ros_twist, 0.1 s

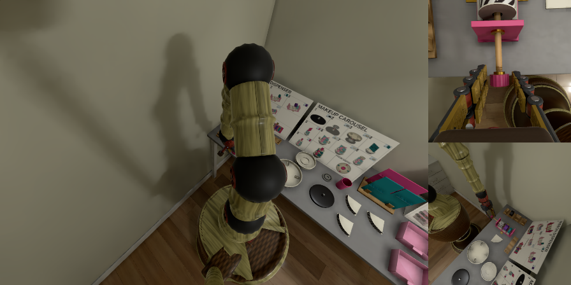R 310 -307 61, 0 -32 -95, -100 -6 1, 40. Base. Camera 26 139 931, 40 -38 -83, -69 -72 0

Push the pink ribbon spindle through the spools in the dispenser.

twist: {linear: {x: 0.000, y: 0.000, z: 0.000}, angular: {x: 0.00, y: 0.00, z: 0.00}}
gripper: {position: 0.047}
cmd_vel: {linear: {x: 0.000, y: 0.000}, angular: {z: 0.00}}
